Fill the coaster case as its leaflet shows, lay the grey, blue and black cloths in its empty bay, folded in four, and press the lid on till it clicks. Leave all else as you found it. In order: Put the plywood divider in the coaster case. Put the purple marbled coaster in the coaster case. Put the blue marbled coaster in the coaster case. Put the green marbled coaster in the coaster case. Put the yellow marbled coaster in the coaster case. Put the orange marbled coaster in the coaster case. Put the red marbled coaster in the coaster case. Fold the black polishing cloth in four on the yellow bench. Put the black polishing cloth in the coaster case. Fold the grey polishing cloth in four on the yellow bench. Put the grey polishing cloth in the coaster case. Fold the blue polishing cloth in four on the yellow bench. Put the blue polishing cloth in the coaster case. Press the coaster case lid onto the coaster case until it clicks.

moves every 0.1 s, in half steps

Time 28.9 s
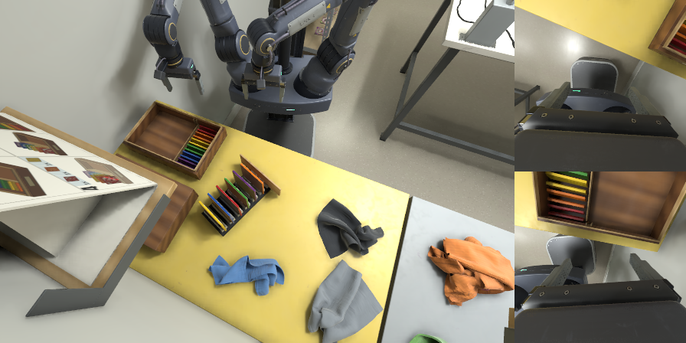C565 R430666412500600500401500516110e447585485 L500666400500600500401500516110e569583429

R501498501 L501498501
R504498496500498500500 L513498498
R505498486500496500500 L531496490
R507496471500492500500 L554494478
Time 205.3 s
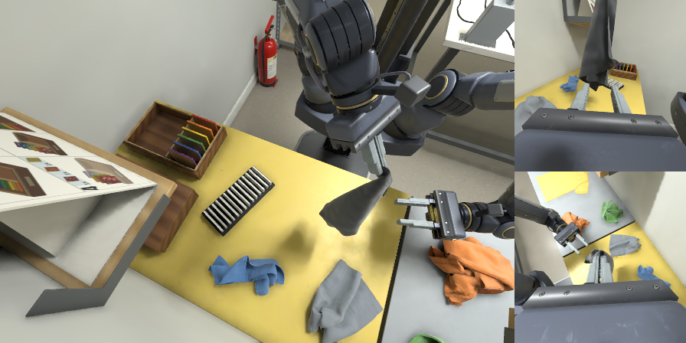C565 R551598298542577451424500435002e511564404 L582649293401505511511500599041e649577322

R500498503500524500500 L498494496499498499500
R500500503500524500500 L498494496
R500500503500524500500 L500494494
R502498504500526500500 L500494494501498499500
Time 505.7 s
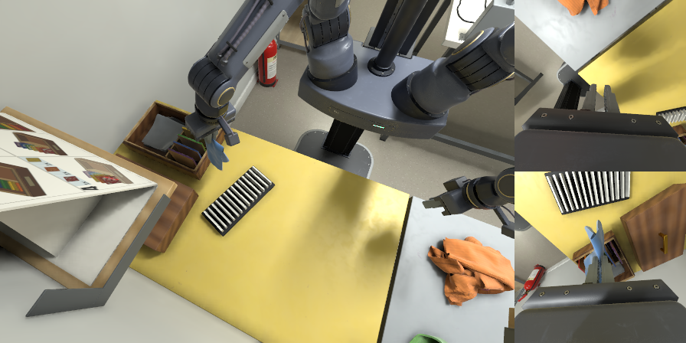C565 R461640344476597508425487435004e529541377 L613665303486598516408493461014e628540333

R419492522496476504500
R419494522496476504500
R418498518495480506500
R417504512495486506500
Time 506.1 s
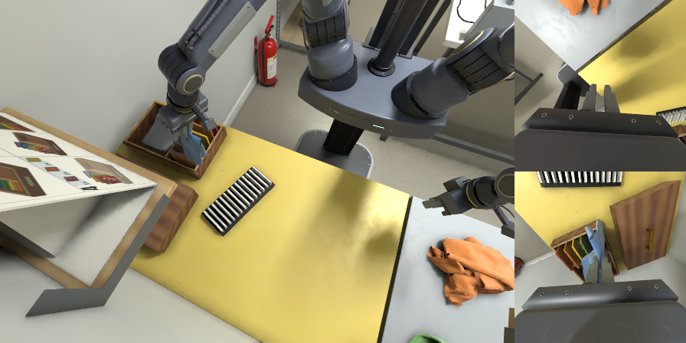C565 R446639347472596502436484425004e518542381 L613665303486598516408493461014e628540333

R417506507493488505500
R415506508493488505500
R415506508492488506500e446528503
R417506509492490506500
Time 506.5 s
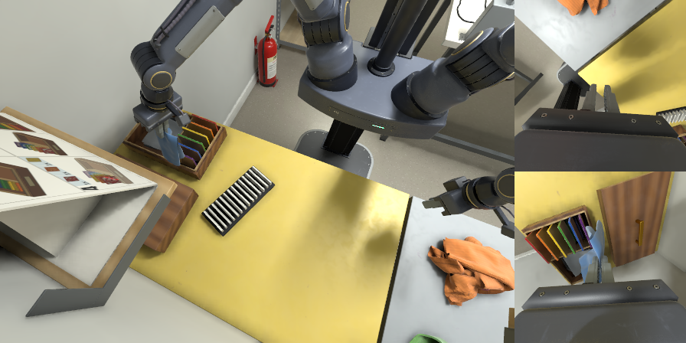C565 R428640349470595496443478421004e506547382 L613665303486598516408493461014e628540333

R418506508492490506500
R418504508493490505500
R415504508493488505500
R415506508493488505500
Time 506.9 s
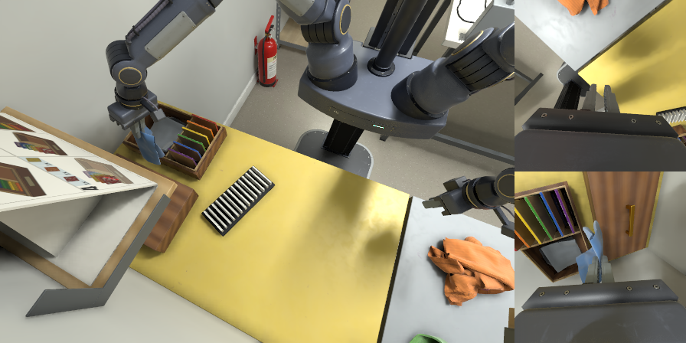C565 R408642350467594488451472417004e494554384 L613665303486598516408493461014e628540333

R418506508493488507500
R422508506493490507500
R435518507493492505500
R454536504493494502500
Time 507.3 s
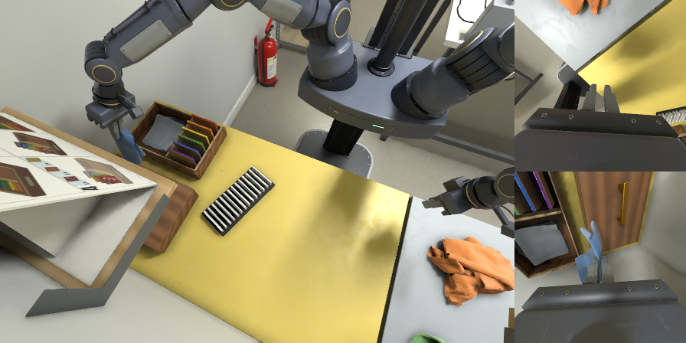C565 R392645351465592481458467415004e483565387 L613664303486598516408493461014e628540333

R475558502493496502500
R493574499495498503500e478538494
R503580503496498502500e484534494
R506576508496498499500e482534500
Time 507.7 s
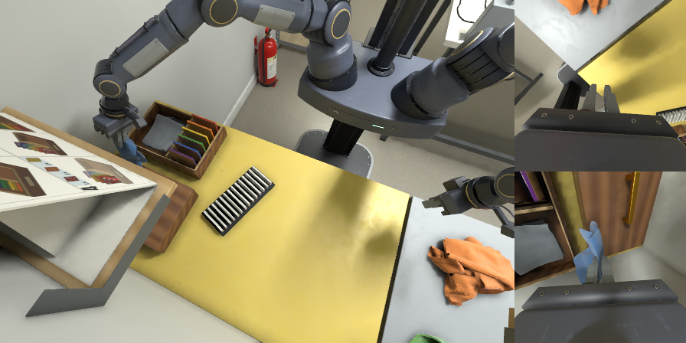C565 R389659351464591477461463416004e478573387 L613664303486598516408493461014e628540333

R510562516
R513542519
R509518514497500500500
hold
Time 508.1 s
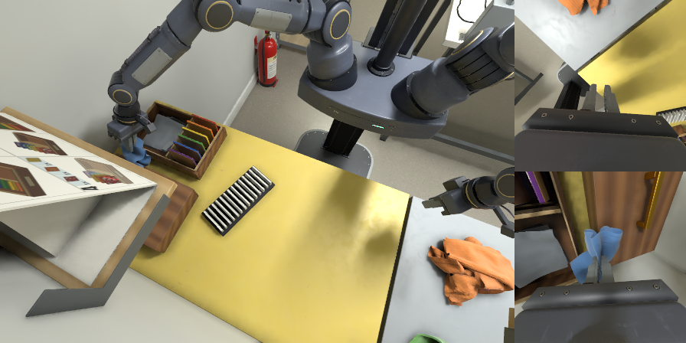C565 R390669354466591476461463416004e475576389 L612664303486598516408493461014e628539333

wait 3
R503496500
hold
R504496498
R506496500
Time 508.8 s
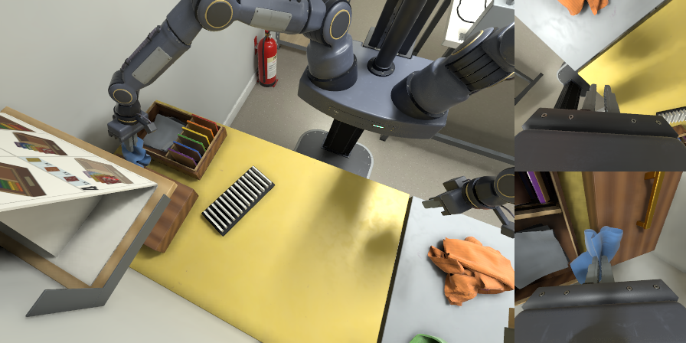C565 R390669354466591475460462416004e475576389 L613665303486598516408493461014e628539333

hold
hold
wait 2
R501488501503500500500
R501480501504500498500
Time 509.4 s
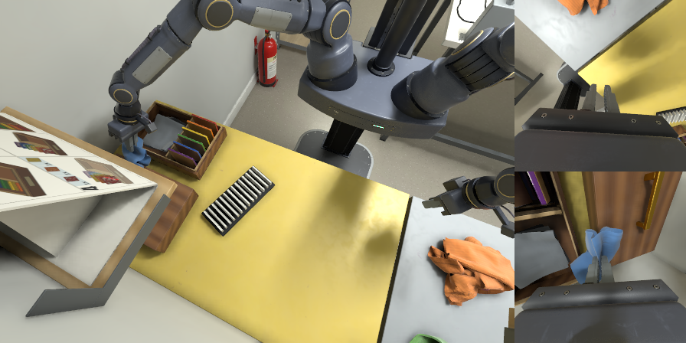C565 R391668354466591476460462416004e476575389 L613664303486598516408493461014e628539333

R501468501505498497500
R503462503508498497500
R503456503508500497500
R504458504508500497500
